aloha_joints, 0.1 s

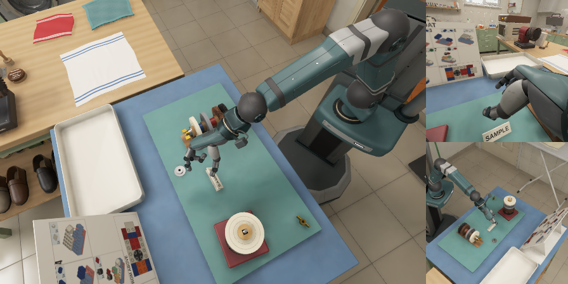R joints 23 19 91 19 52, 686 -230 1010, 53 29 -80, 47 -88 -1, 35, tips 15 12 125, 15 81 125, 6 43 74. Torso joints 468. Base. Camera 820 -22 1647, -31 -34 -89, -67 74 -4
[0.406, 0.339, 1.595, 0.332, 0.904, 0.37, 0.015, 0.012, 0.125, 0.015, 0.081, 0.125, 0.006, 0.043, 0.074, 0.468, 0.000, 0.000, 0.000]

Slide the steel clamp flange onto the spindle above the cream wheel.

[0.478, 0.427, 1.534, 0.337, 0.845, 0.37, 0.015, 0.011, 0.125, 0.015, 0.081, 0.125, 0.006, 0.044, 0.073, 0.468, 0.000, 0.000, 0.000]
